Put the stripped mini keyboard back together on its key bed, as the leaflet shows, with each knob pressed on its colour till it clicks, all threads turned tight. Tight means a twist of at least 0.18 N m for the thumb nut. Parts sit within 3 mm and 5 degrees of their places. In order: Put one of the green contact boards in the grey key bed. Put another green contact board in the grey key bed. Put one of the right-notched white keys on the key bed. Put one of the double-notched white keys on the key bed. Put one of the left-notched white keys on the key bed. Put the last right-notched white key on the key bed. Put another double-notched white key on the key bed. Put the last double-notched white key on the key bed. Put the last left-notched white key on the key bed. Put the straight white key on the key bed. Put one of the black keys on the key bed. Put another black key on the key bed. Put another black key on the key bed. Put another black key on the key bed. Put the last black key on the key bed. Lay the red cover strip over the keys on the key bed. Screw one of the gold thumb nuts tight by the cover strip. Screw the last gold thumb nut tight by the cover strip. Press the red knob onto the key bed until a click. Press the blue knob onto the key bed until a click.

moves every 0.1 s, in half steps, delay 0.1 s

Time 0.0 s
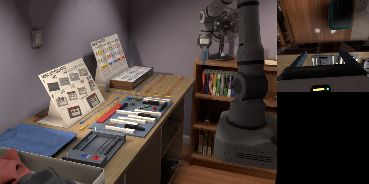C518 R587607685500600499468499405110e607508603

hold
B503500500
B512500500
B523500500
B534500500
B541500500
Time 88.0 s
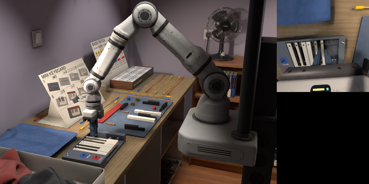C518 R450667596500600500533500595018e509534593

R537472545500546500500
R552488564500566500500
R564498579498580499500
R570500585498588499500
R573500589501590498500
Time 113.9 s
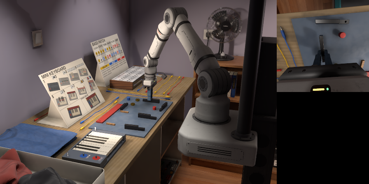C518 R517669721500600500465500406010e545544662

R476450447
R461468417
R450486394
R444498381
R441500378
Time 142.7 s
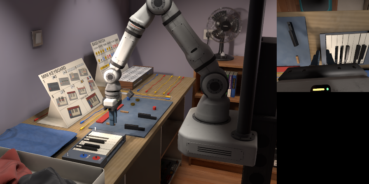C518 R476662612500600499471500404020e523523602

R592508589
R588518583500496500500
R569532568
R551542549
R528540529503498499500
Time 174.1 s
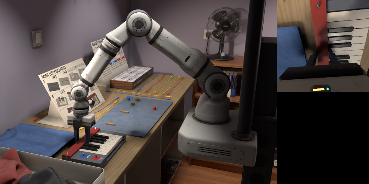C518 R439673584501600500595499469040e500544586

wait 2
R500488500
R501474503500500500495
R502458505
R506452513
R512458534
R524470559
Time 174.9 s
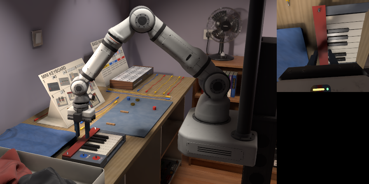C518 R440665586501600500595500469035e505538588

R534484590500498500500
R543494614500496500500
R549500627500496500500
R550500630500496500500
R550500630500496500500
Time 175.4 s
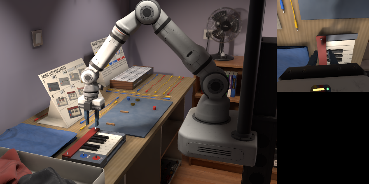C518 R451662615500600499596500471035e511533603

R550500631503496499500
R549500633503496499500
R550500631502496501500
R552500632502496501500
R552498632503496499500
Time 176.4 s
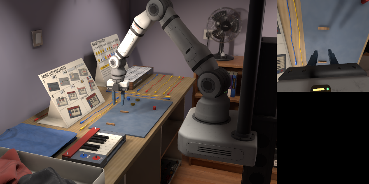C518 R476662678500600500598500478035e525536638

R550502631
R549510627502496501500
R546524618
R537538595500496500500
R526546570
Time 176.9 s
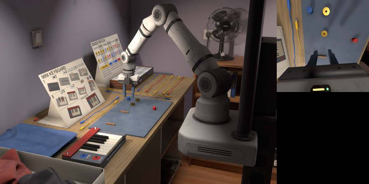C518 R489667712500600499598500481035e531546655

R513544541
R507534517
R501518504
hold
hold
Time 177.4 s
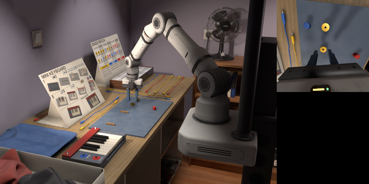C518 R491674717500600500598500482035e531552660

hold
hold
R502506501
R503514503
R503524503
R501530503
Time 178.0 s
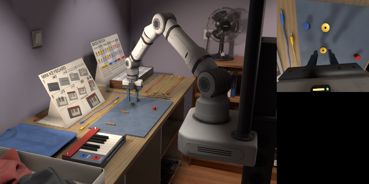C518 R492677717500600500598500482035e530554661

R500528500
R500520500
R500510500
hold
hold
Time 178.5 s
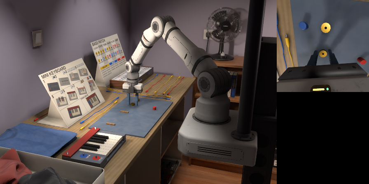C518 R492681717500600500598500482035e529557662

R500498500502500501465
hold
R501500498500500500500
hold
hold
R500500500
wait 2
R500488500
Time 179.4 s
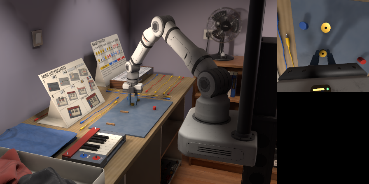C518 R492681717500600500598500482024e529557662

R500472500
R499448497
R498436489500496500500
R490430467500490500500
R480438442500482500500
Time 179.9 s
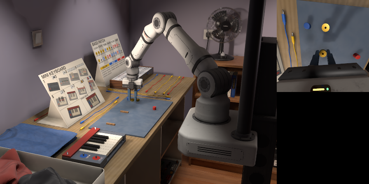C518 R491669715500600500599500485024e531548657

R467456412501474498500
R459476391499466497500
R456490377498462499500
R455496372498462499500
R456500371500462500500
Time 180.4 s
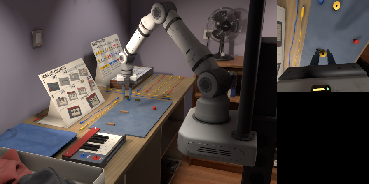C518 R481662688501600500599499513024e527537641

R454500370500460500500
R454500370497460501500
R454498370497460501500
R454500370498462499500
R454500370498462499500
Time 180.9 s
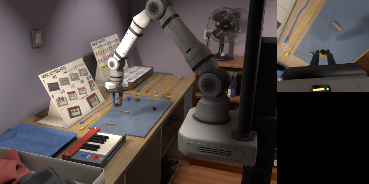C518 R469662655500600501589499546024e520532624

R454500370498460499500
R455500372499460502500
R453500372499460502500
R454500370498462499500
R454498370498460499500
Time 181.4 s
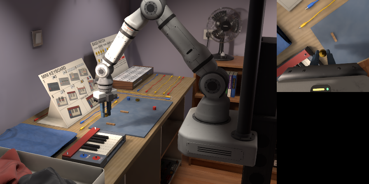C518 R458662625500600501570499572024e514531607

R454498370498460499500
R453498372497460501500
R453500372497462501500
R454500370499462502500
R454500370500462500500
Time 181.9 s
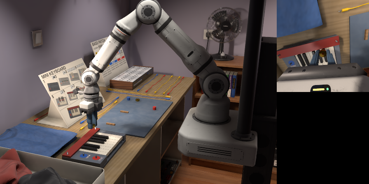C518 R446662592500600500541500591024e508534589

R452498369498460499500
R455500374498460499500
R459500384497466501500
R466502402499472502500
R475508432500480500500
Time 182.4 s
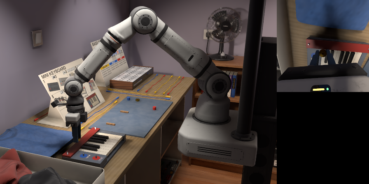C518 R435662561501600500509500600024e503542573

R485518459500486500500
R493522483
R499518496
R500508500
hold
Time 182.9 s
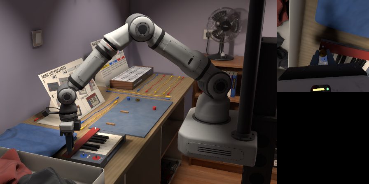C518 R432667553501600500501500600024e500546570

hold
R500500500
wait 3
R494500500
R487502502
R482504502
R485504501
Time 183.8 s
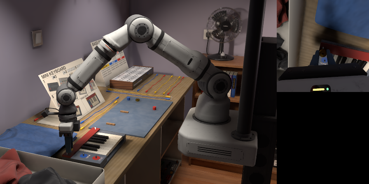C518 R430667554501600500501500600024e499548570

R489504501
R496506501
R500508500
R502508501
R502508501
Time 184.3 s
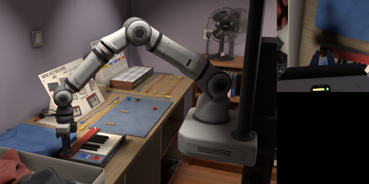C518 R428669554500600500501500600024e498550570

R502512501
hold
hold
R503508499
R503506499
hold
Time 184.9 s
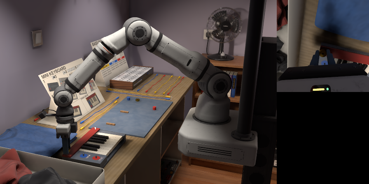C518 R428669554500600500501500600024e498550570

hold
hold
R502504501
hold
R499504502
hold
hold
R500504500
R501504498
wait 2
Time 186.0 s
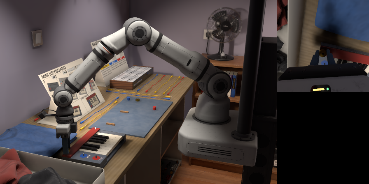C518 R428669554500600500501500600024e498550570

hold
hold
R503504497
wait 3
R502504501
hold
R502502501
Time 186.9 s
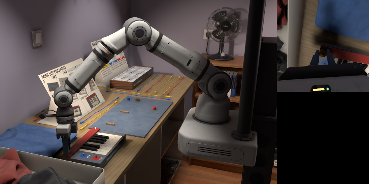C518 R429669554501600500501500600024e498550570

hold
hold
hold
R500502500
R500504500
R500504500
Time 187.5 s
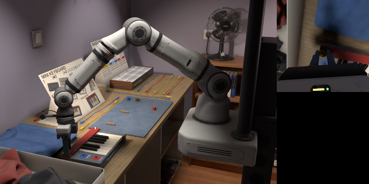C518 R429669554501600500501500600024e497550570

R500504500
hold
hold
hold
R500500500500546500500
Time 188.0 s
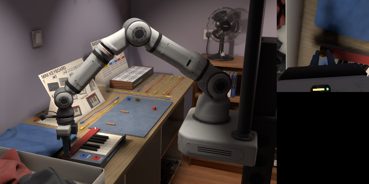C518 R429670554501600500503500600024e497550570

R500500500500592500500
R500500500500616500500
R500500500500616500500
R500500500500618500500
R500500500500618500500
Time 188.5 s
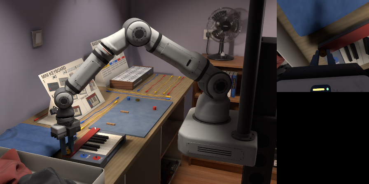C518 R429670554501600500580499560024e497550570

R500500500500618500500
R500500500500618500500
R500500500500618500500
R500500500500618500500
R500500500500618500500
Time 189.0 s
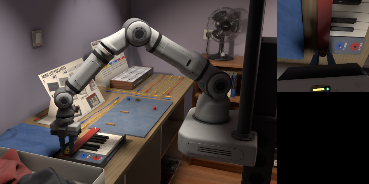C518 R429670554501600500592499461024e497550570

R500500500500618500500
R500500500500618500500
R500500500500618500500
R500500500500618500500
R500500500500618500500
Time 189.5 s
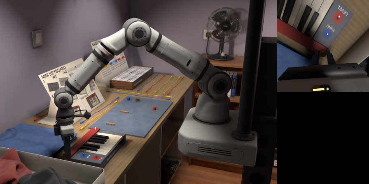C518 R429670554501600500513500401024e497550570

R500500500500618500500
R500500500500618500500
R500500500500618500500
R500500500500618500500
R500500500500618500500
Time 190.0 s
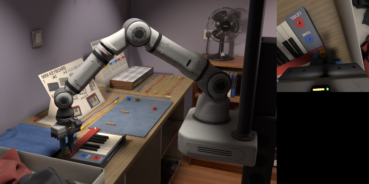C518 R429670554501600500421501438024e497550570

R499500502500618500500
R499500502500616500500
R499500502500616500500
R499500502500618500500
R500500500500618500500
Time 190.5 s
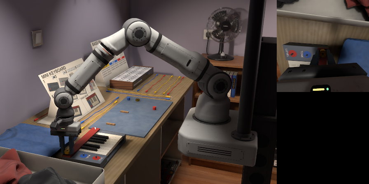C518 R429670554501600500407501536024e497550570

R500498500500618500500
R500498500500610500500
R500498500500572500500
R500498500500530500500
hold
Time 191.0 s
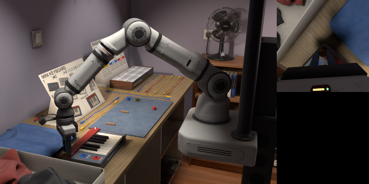C518 R429670554501600500455500589024e497550570

hold
R500498500500500500510
R500498500500500500507
hold
hold
R500500500500492500500
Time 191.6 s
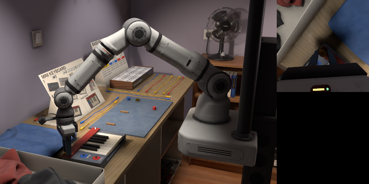C518 R429670554501600500455500589031e497550570

R500500500500450500500
R500500500500406500500
R502500501500380500500
R502500501500376500500
R500500500500374500500
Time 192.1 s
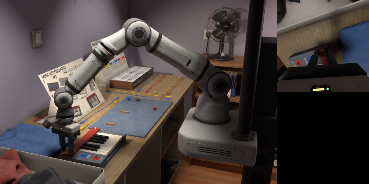C518 R429670554501600500403501523031e497550570

R500500500500374500500
R500500500500374500500
R500500500500374500500
R500500500500374500500
R500500500500374500500
